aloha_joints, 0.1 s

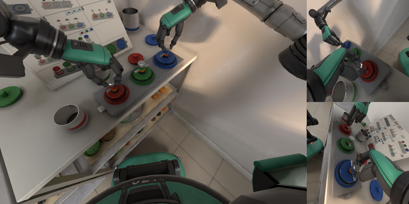R joints 103 40 -80 70 123 -83 -68, 590 -137 93, -1 6 -100, -13 99 6, 19, tips 14 30 124, 24 64 125, 6 63 125, -10 41 63, -21 39 57. L joints 105 67 -82 129 104 -56 -13, 419 85 92, 2 -7 -100, -28 96 -7, 21, tips 16 -28 124, 24 -64 125, 6 -64 125, -10 -41 66, -22 -39 59. Torso joints 151. Base. Camera 182 -12 351, 49 -10 -87, -14 -99 4
[1.825, 1.169, -1.439, 2.252, 1.814, -0.970, -0.234, 0.22, 0.016, -0.028, 0.124, 0.024, -0.064, 0.125, 0.006, -0.064, 0.125, -0.010, -0.041, 0.066, -0.022, -0.039, 0.059, 1.793, 0.692, -1.391, 1.218, 2.148, -1.440, -1.180, 0.20, 0.014, 0.030, 0.124, 0.024, 0.064, 0.125, 0.006, 0.063, 0.125, -0.010, 0.041, 0.063, -0.021, 0.039, 0.057, 0.151, 0.000, 0.000, 0.000]

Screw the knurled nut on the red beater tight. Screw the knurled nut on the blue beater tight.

[1.784, 1.038, -1.410, 2.036, 2.121, -1.173, -0.830, 0.05, 0.017, -0.046, 0.119, 0.022, -0.054, 0.122, 0.006, -0.057, 0.122, -0.010, -0.041, 0.063, -0.021, -0.039, 0.057, 1.806, 0.867, -1.434, 1.514, 1.988, -1.129, -0.706, 0.04, 0.017, 0.049, 0.118, 0.022, 0.055, 0.122, 0.005, 0.054, 0.121, -0.010, 0.041, 0.060, -0.020, 0.039, 0.054, 0.151, 0.000, 0.000, 0.000]
